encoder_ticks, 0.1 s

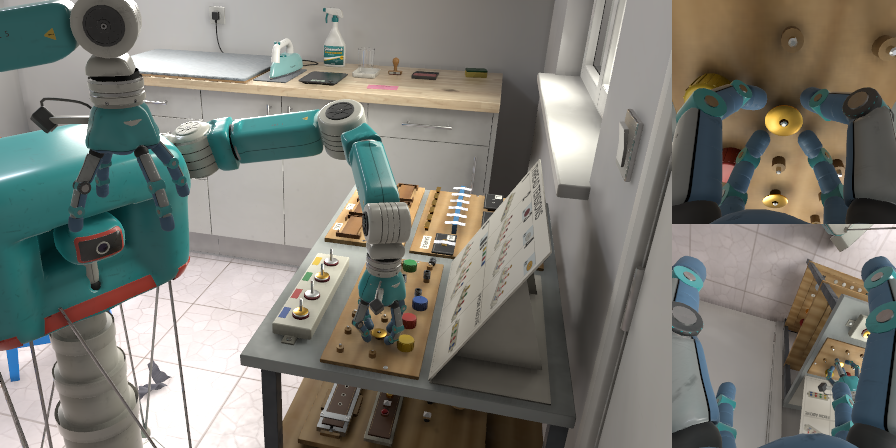R joints 142 42 -101 71 139 -99 -35, 438 -88 1157, 0 0 -100, 0 100 0, 126, tips 0 -73 123, 72 0 123, 0 72 123, -72 0 123. L joints 96 60 -97 85 -74 73 -64, 541 294 823, -1 -1 -100, -23 -97 1, 37, tips 0 25 123, 26 0 122, 0 -25 123, -25 0 123. Torso joints 321. Base. Camera 1072 -431 1450, -60 68 -42, 75 67 2
3665,2529,902,2861,3633,923,1645,126,0,-73,123,72,0,123,0,72,123,-72,0,123,3146,2734,940,3010,1203,2876,1324,37,0,25,123,26,0,122,0,-25,123,-25,0,123,321,0,0,2048

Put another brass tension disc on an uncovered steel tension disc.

3665,2529,902,2861,3633,923,1645,126,0,-73,123,72,0,123,0,72,123,-72,0,123,3146,2735,940,3011,1202,2875,1326,32,0,21,123,19,0,122,0,-20,123,-21,0,123,321,0,0,2048
